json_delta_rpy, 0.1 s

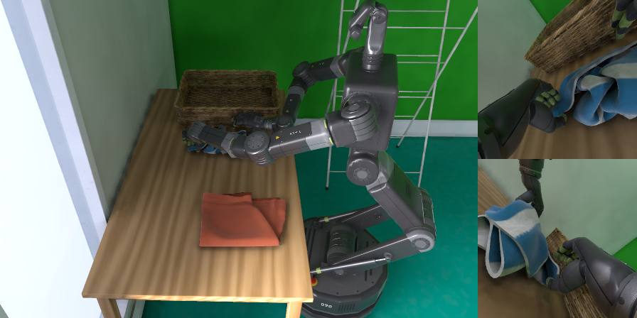R 506 -119 43, 65 -25 -72, 76 10 64, 48, tips 16 17 124, 21 79 126, 4 80 125, -13 81 122, -27 83 109. L 664 22 22, 11 -16 -98, -56 81 -19, 32, tips 16 -26 123, 21 -74 125, 4 -72 125, -13 -71 122, -28 -73 109. Base. Camera 98 1342 1080, 21 -75 -62, -96 -27 0

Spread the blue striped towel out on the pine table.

{"right": {"position": {"x": -0.4, "y": 0.1, "z": -0.3}, "grip": 0.42}, "left": {"grip": 0.30, "thumb": {"thumb_x": 0.2, "thumb_y": -1.0, "thumb_z": -0.3}, "index": {"index_x": -0.1, "index_y": 1.6, "index_z": 0.2}, "middle": {"middle_x": 0.0, "middle_y": 1.1, "middle_z": 0.0}, "little": {"little_x": 0.0, "little_y": 1.7, "little_z": 0.0}}}
